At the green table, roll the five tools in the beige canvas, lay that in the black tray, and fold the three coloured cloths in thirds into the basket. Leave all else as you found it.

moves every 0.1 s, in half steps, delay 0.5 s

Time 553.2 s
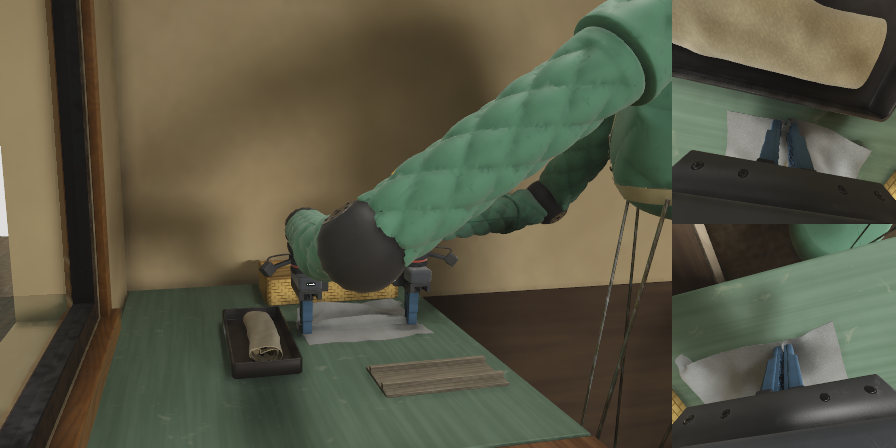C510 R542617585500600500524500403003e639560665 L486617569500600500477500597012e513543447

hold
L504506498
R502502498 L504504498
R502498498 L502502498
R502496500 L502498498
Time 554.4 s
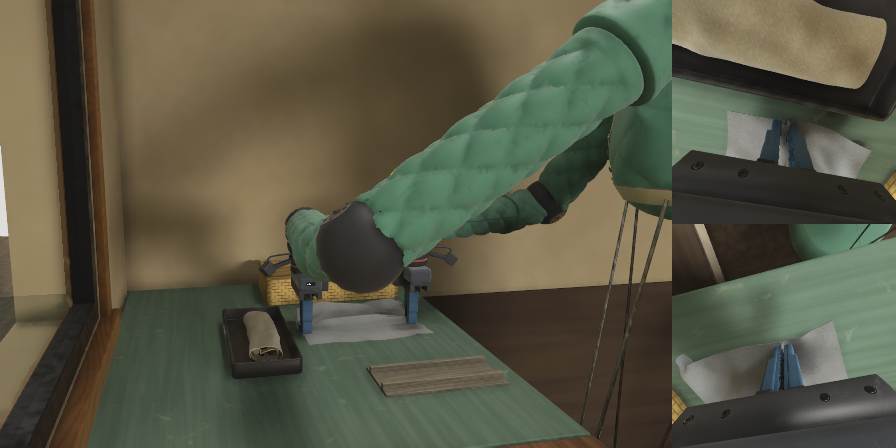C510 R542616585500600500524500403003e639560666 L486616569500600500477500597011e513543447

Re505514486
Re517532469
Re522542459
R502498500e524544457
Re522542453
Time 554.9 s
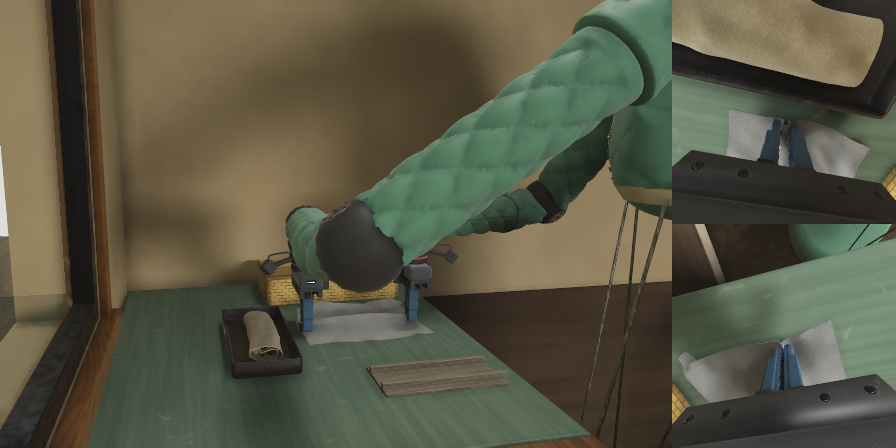C510 R542615585500600500524500403003e639560666 L486616569500600500477500597011e513543447

Re520540453
Re512528465
hold
hold
hold
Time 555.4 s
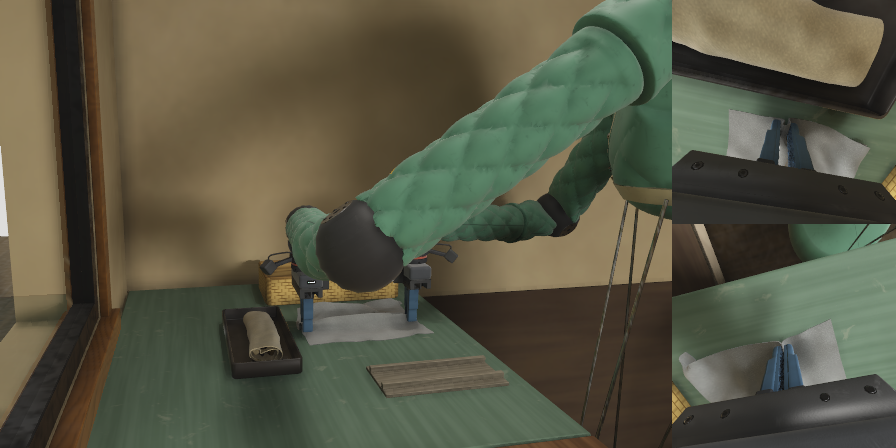C510 R542615585500600499524499403003e645569656 L486616569500600500477500597011e513543447

R500480502498500504500 L500476502
R500460504498500506500 L500456504500498500500
R500446506498500506500 L498442506
R498442508498500508500 L498440508
R496440510498500508500 L497438512
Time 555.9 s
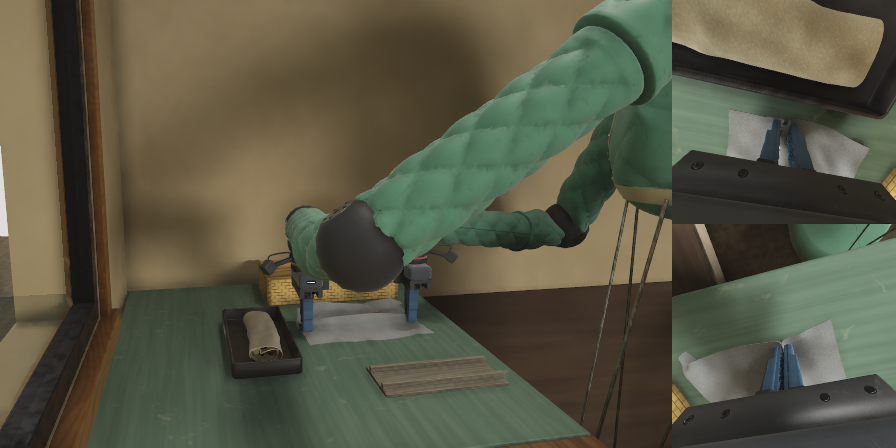C510 R542615585500600500524500403003e648573652 L486616569500600500477500597011e513543447

R495436512498500508500 L495434516
R493430516498500508500 L491428520
R491426520498500510500 L491426522
R489424525498500510500 L491424526
R489424527496500510500 L491424528
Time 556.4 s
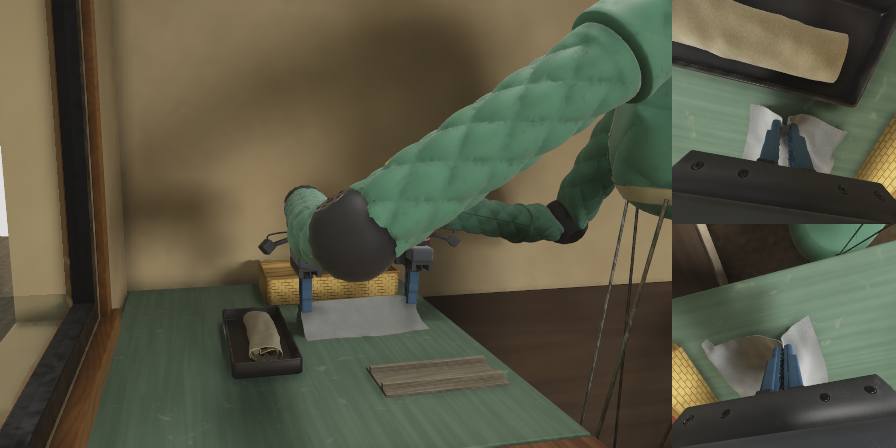C510 R541603586494600498524500403003e648570656 L485603571500600500476500597011e510538447

R489422531496500510500 L489420533
R488420535498500510500 L488418537
R486418541498500510500 L486418545
R486420543498500508500 L484420547
R486426545496500508500 L486426547
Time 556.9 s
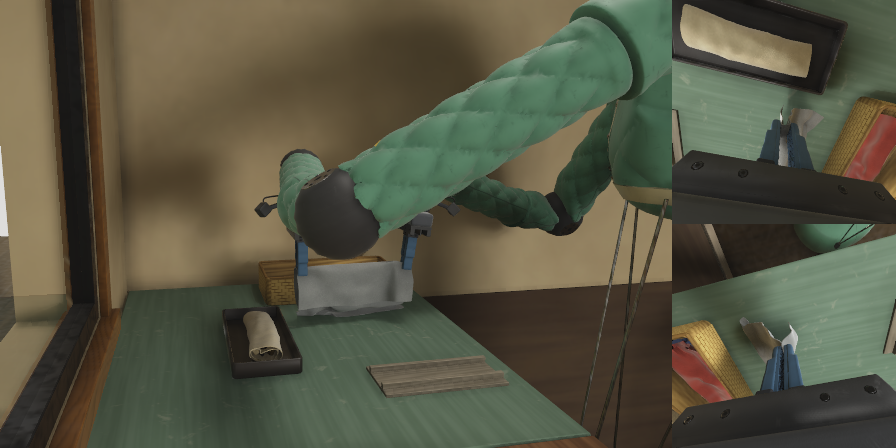C510 R538584592485599496524500403003e647566661 L482584577500600500476500597011e505532453

R488438543498500508500 L486438543
R488448539498500508500 L488448541
R488454535498500506500 L488452537
R489462533498500506500 L491462532
R489466531500500506500 L489466531
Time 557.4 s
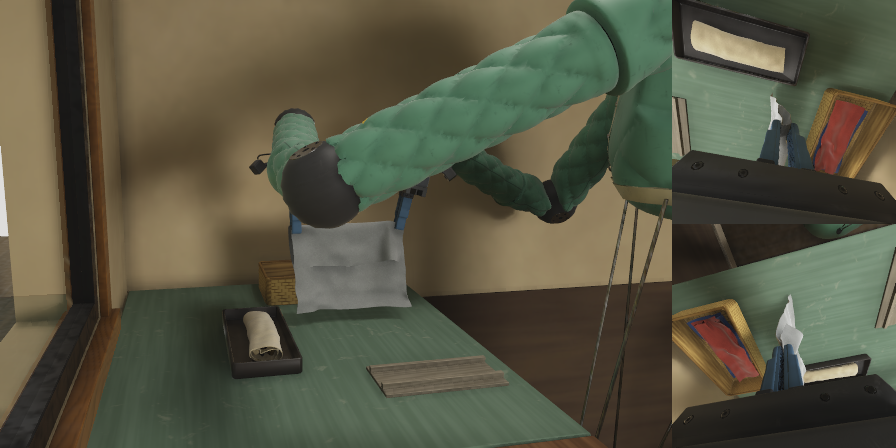C510 R535564603477597494524500403003e645558669 L478564589500600500476500597011e500524465

R491472530 L491472528
R493480526500500504500 L493480524
R495488516 L497486516
hold
hold
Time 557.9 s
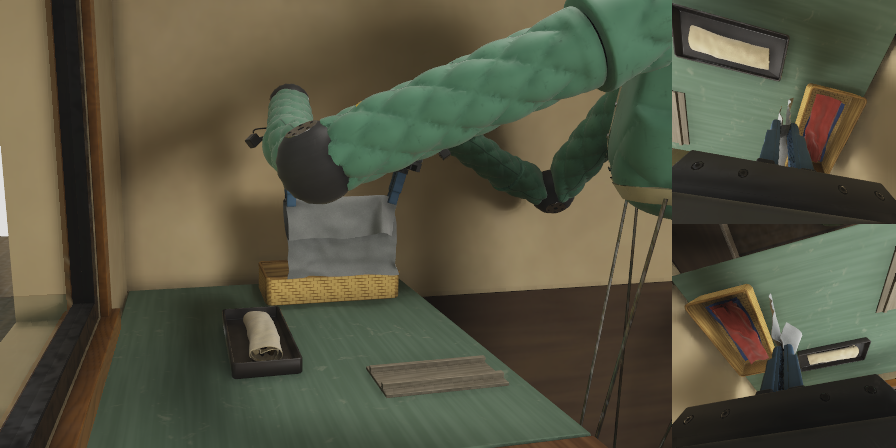C510 R531553613471595492525500403003e646553674 L475553599500600500476500597011e498518476

hold
R502496496
hold
L502498496
R502496496
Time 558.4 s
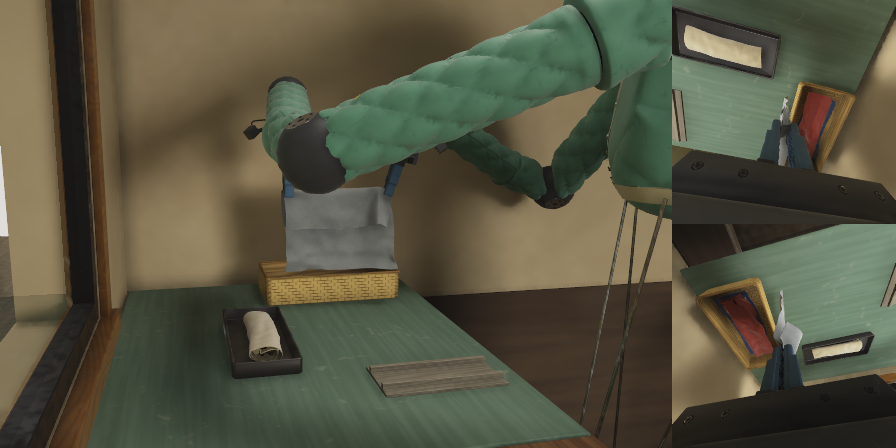C510 R530551617470595492525500403003e647551676 L474550603500600500476500597011e498516480

hold
hold
hold
hold
hold
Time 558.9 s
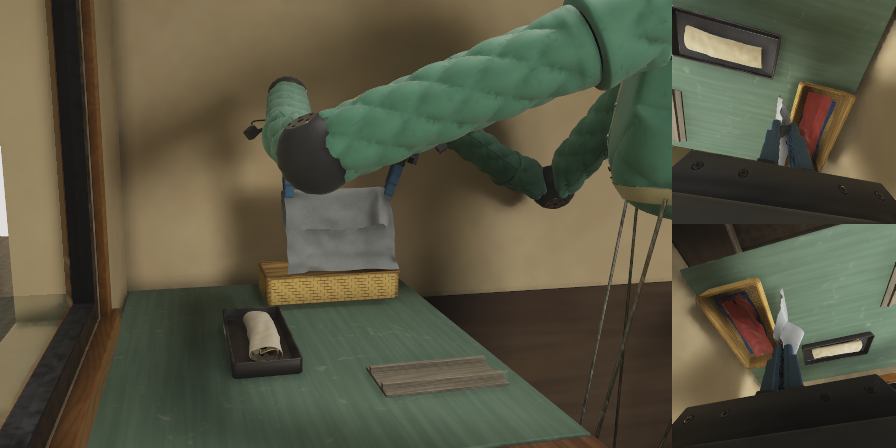C510 R530551617470595492524500403003e647551676 L474551603500600500476500597011e498516480

hold
hold
hold
R495498520500502498500 L495496520
R488498543 L488496543
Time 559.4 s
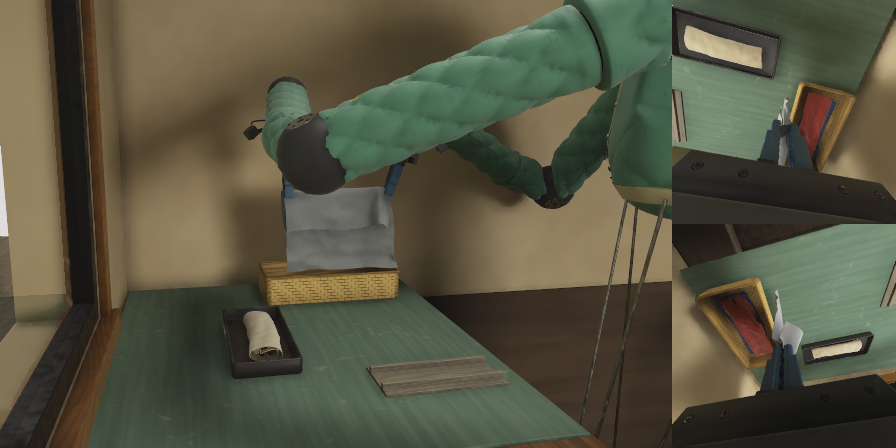C510 R530551617470595492525500403003e646551676 L474551603500600500476500597011e498516480

R486496555500500498500 L487498557
R488498553500500496500 L488500555
R488500553502500496500 L488500549
R488502551502500496500 L488502545
R490506542502500496500 L490508539
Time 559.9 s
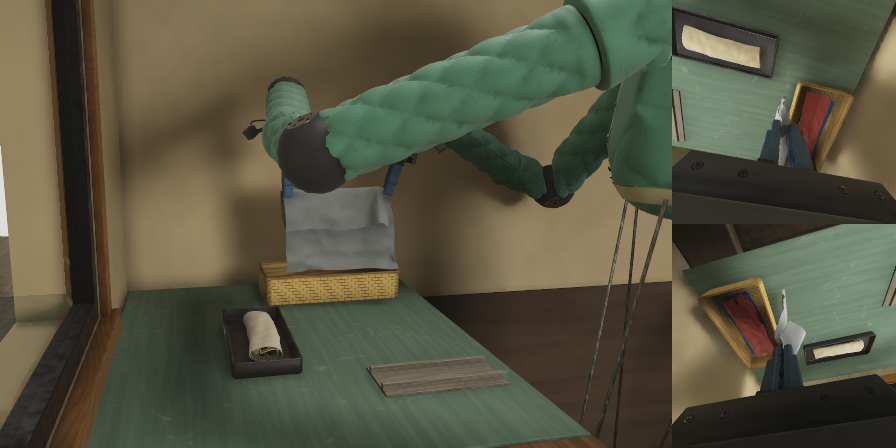C510 R529551621470595493524500403003e647550677 L472550607500600500476500597011e498515485

R491510532502500496500 L493514530
R495516518502500496500 L497520514
R498520506502500494500 L500522504
R502524500504500494500 L500526500
R502526498504500494500 L500528498
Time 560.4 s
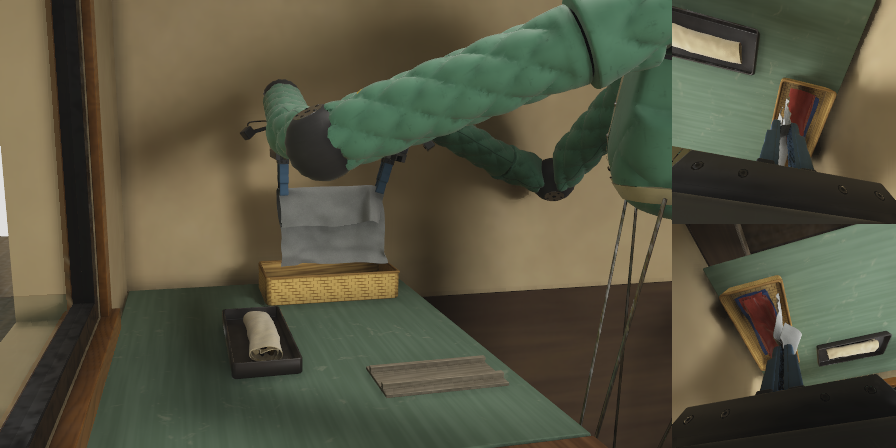C510 R525552635474596493524499403003e648546681 L469552621500600500476501597011e500513499

R502526500502500494500 L502530498
R500526500502500494500 L502528500
R500524500502500494500 L502526500502500502500
R500522500502500496500 L500524500
R500520500504500496500 L500522498502500500500
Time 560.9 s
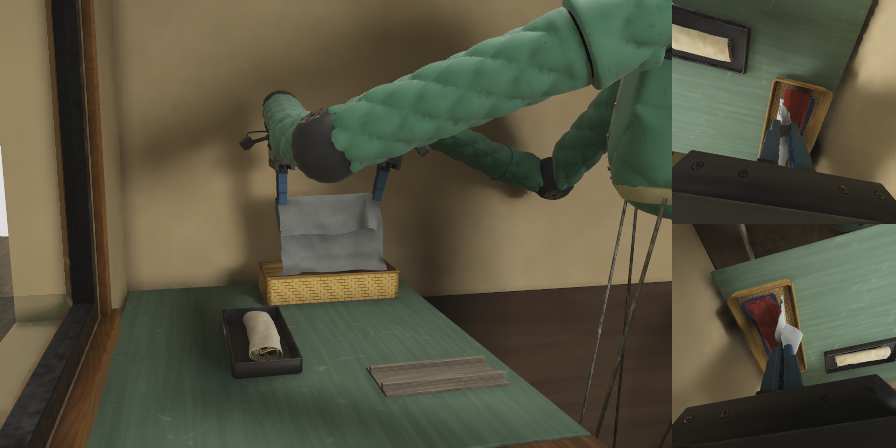C510 R524558638479598495524500403003e648546681 L468559623500600500476500597011e502515501

R502520500506500496500 L500520500504500500500
R500518500506502496500 L500518500504500502500
R500516502506502498500 L500516502504500502500
R498512506506500498500 L500512508506500502500
R499512512506500498500 L499512512506500502500
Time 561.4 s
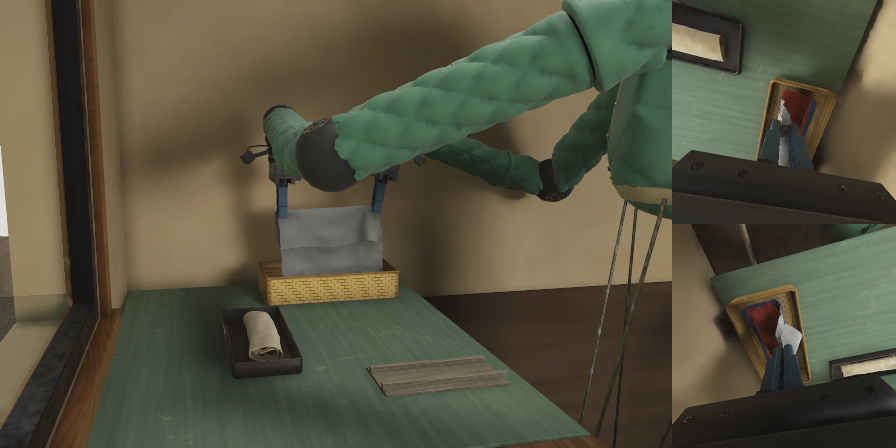C510 R524565639484599496524500403003e648547680 L468567624500600501476499597011e503518501

R497510516506500498500 L497510516506500502500
R495510520508500500500 L495510520506500502500
R495510524508500500500 L495508522508500502500
R495512524508502500500 L495508524508500502500e509498532
R495516524510502500500 L495512526508500502500
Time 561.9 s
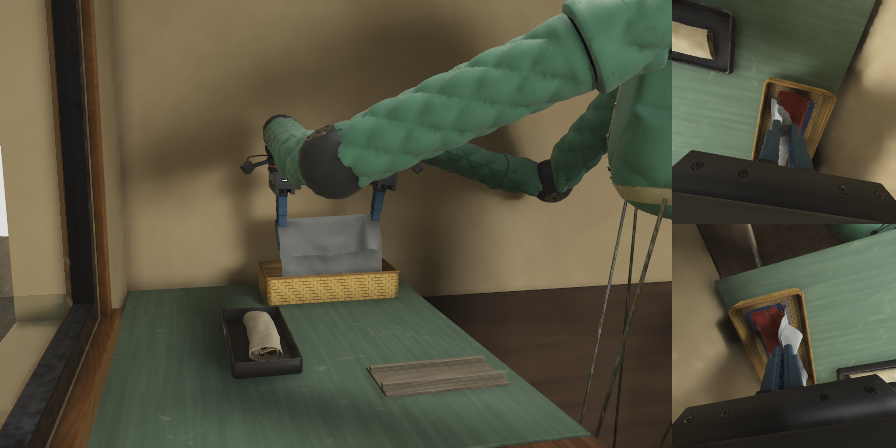C510 R524570641487599502523505403003e647547680 L468572626499600505476495597011e504521501

R493518526510500500500 L493516528510500504500
R493520530512500499500 L493522528510500504500
R493522530512500499500 L493522530510500504500
R495524528510502500500 L495520530510500504500
R495522526510502500500 L495520526510500502500
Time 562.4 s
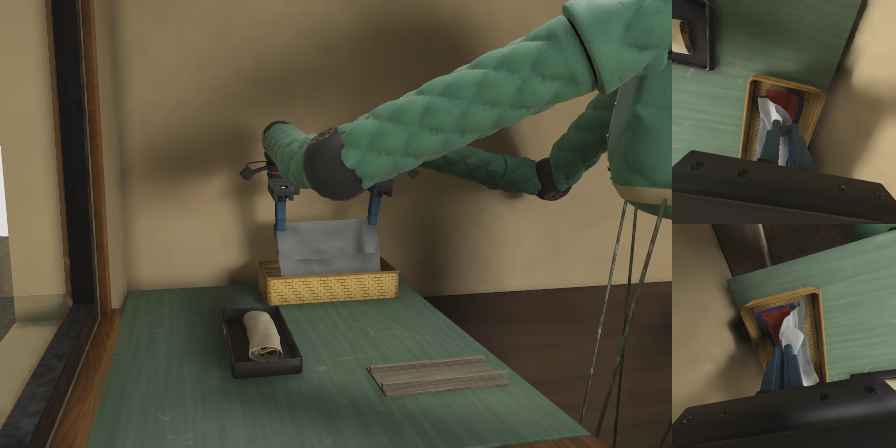C510 R522574647487599508523511403003e647546681 L466575633497599511476489596011e506521505

R495520520508500500500 L495520520508500502500
R495520518508500500500 L497520518506500502500
R497518516506500498500 L499518516506500502500
R497518516506500498500 L497518514506500502500
R497518514 L497518512
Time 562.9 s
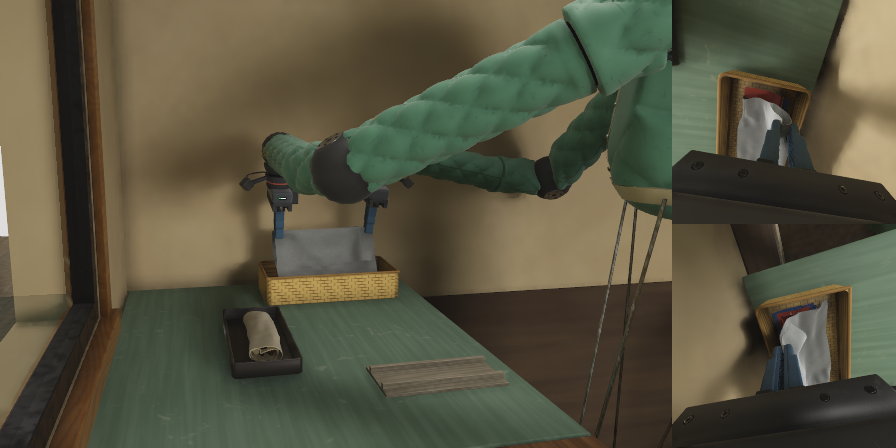C510 R520581656488598517522519404003e647545681 L464582641495598519476480595011e509524510

R499518512504500500500 L499516512504500502500
R498516510504500500500 L499514512
R498514508 L500512508
R500506502 L500506502
R502500500502500500500
